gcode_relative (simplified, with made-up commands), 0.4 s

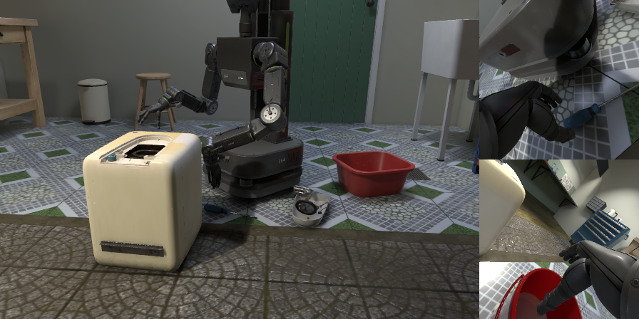R 478 -200 360, 34 0 -94, 94 -1 34, 81, tips 13 -10 103, 18 89 104, 3 90 105, -11 90 102, -24 88 86. L 347 158 132, 19 16 -97, 73 64 25, 50, tips 13 -8 105, 18 -71 106, 3 -71 105, -10 -71 102, -23 -73 92. Base. Camera 1247 1460 779, -59 -74 -31, -78 62 0

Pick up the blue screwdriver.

T2 G91 G1 X3.8 Y-3.9 Z-7.9 A0.2 B0.4 C-2.7 S50.2
